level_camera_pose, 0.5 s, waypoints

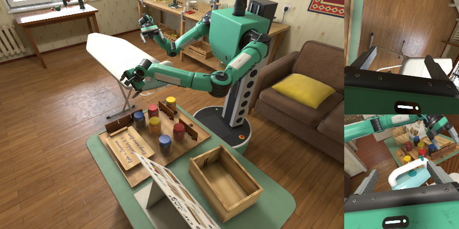R -120 479 1247, 32 28 -91, -95 10 -31, 110. L -255 626 924, -55 77 31, -56 -62 54, 110. Base. Camera 803, 0 67 74, 100 1 0
R470620562532528409405510469110 L436656481445577531444438554110 B500500500

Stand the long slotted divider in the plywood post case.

L438658456457588481441488580110
